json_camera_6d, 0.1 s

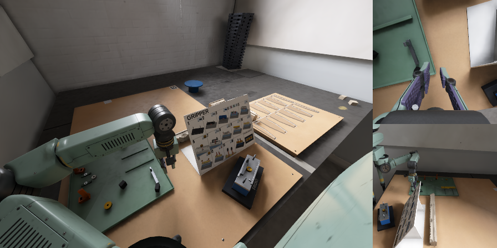R -74 177 538, 0 79 62, 96 -19 23, 23. Base. Camera 577, 0 -79 -62
{"arm": {"position": [-0.074, 0.177, 0.538], "rotation": [-0.295, -0.589, 0.753, 0.956, -0.185, 0.229], "gripper": 0.023}, "base": [0.000, 0.000, 0.000]}

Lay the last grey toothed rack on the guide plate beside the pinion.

{"arm": {"position": [-0.121, 0.180, 0.559], "rotation": [-0.414, -0.563, 0.715, 0.910, -0.253, 0.327], "gripper": 0.023}, "base": [0.000, 0.000, 0.000]}
